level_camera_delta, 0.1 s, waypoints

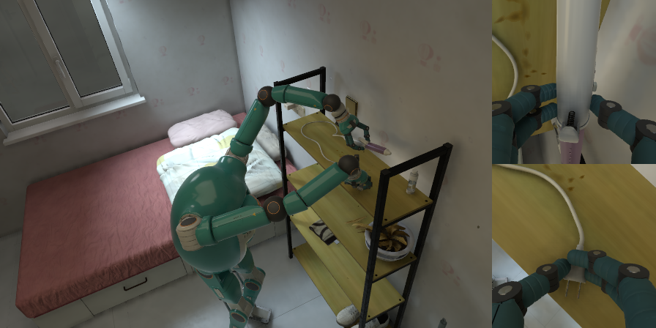R 331 1033 1071, 33 84 43, 92 -19 -35, 4, tips 0 -12 145, 12 2 142, -12 17 147. L 382 959 1242, 56 81 -18, 75 -40 53, 27, tips 0 22 145, 12 -22 146, -12 -22 146. Camera 2219, -8 63 77, 99 13 0

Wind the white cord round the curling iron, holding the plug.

R499492499500500498496t500506498i500504501m500486495 L497494500500501500486t500477491i500519493m500519493
